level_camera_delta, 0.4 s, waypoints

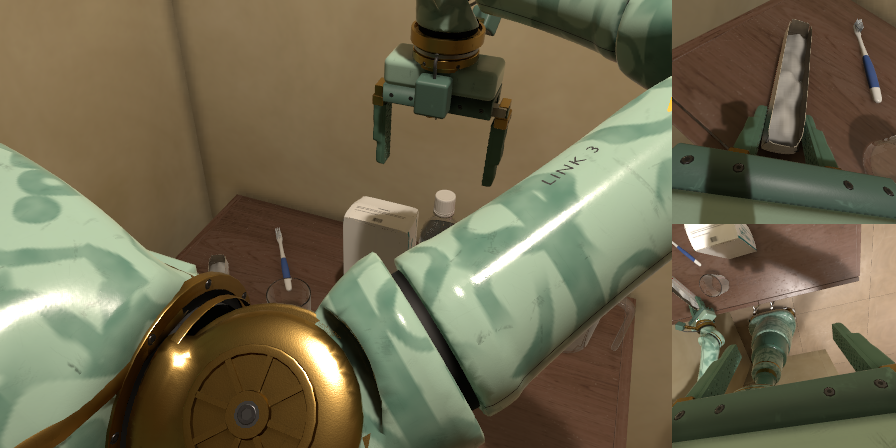R 103 355 552, 0 100 0, 91 0 -40, 110. L -241 814 746, -7 63 77, 100 0 10, 41. Camera 835, -1 63 78, 100 2 0

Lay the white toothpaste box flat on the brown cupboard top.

R500501501499500500500 L500503499498500500529
